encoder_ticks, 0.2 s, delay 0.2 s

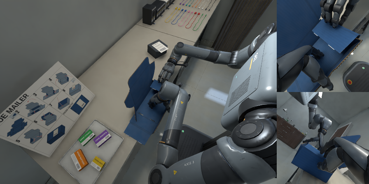R joints 0 33 -10 101 114 -77 -84, 419 -100 874, 0 72 -69, -2 69 72, 27, tips 17 24 123, 26 70 125, 6 65 123, -15 70 121. L joints 27 43 -67 127 27 -88 68, 366 46 838, -37 7 -92, -91 18 38, 91, tips 15 10 123, 28 -98 126, 6 -97 125, -17 -97 121. Torso joints 695. Base. Camera 271 418 1565, 31 -45 -84, -85 -52 -4
2051,2419,1935,3199,3347,1171,1091,27,17,24,123,26,70,125,6,65,123,-15,70,121,2353,2533,1291,3497,2357,1041,2827,91,15,10,123,28,-98,126,6,-97,125,-17,-97,121,695,0,0,2048

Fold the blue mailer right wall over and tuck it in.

2057,2420,1930,3189,3340,1171,1094,25,17,24,123,25,70,125,6,61,122,-14,69,121,2352,2527,1285,3474,2368,1050,2818,86,17,3,124,29,-102,125,6,-100,124,-17,-97,121,694,0,0,2048
